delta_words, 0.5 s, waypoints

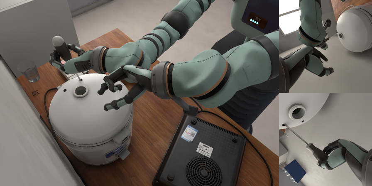R -199 389 423, -62 7 79, -77 15 -62, 23, tips 12 20 104, 19 56 105, 6 56 105. L -65 351 247, -81 47 -36, 41 0 -91, 15, tips 13 -20 104, 13 -59 105, 5 -37 62. Camera 778, 1 80 59, 100 -1 0

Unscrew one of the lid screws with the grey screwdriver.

R right 9 down 2 away 9 tipnear 3 ccw 18 tipleft 1 close 15t505516495i499494498m500492497 L right 0 tipaway 0 close 1t500500500i500500500m500500500
